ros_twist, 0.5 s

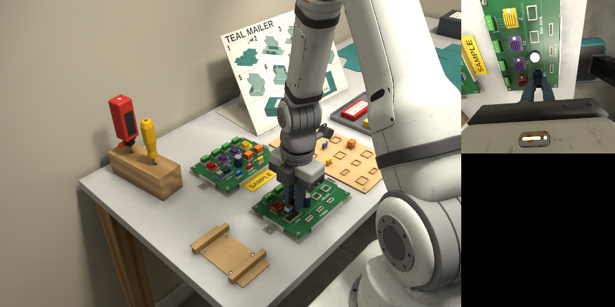R 396 -171 55, 0 0 -100, -100 0 0, 15. Base. Camera -37 409 715, 59 -55 -59, -70 -71 -4

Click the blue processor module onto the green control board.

twist: {linear: {x: -0.002, y: 0.002, z: -0.018}, angular: {x: 0.00, y: 0.00, z: 0.00}}
gripper: {position: 0.000}
cmd_vel: {linear: {x: 0.000, y: 0.000}, angular: {z: 0.000}}
